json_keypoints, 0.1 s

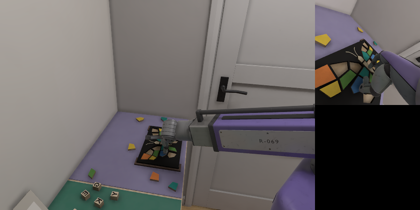R 632 66 20, 6 -8 -100, 74 -66 9, 10, tips 17 26 104, 17 70 105, 7 33 74, -8 28 67, -17 30 58. Base. Camera 93 599 650, 66 -59 -47, -65 -76 2
{"arm": {"points": [625.6, 75.3, 139.4, 621.2, 76.2, 18.6, 643.6, 56.3, 21.4], "thumb": [17.1, 26.1, 104.0], "index": [17.5, 69.8, 105.2], "middle": [6.6, 32.7, 73.6], "ring": [-7.7, 28.0, 67.1], "little": [-17.2, 30.5, 58.0]}, "base": [0.0, 0.0, 0.000]}

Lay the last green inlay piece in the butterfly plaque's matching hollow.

{"arm": {"points": [628.9, 86.2, 151.7, 621.5, 89.4, 30.7, 649.4, 67.0, 33.7], "thumb": [16.2, 22.5, 104.4], "index": [16.7, 72.9, 105.2], "middle": [6.6, 34.7, 84.6], "ring": [-8.7, 31.0, 74.1], "little": [-17.2, 31.5, 65.0]}, "base": [0.1, 0.0, 0.000]}
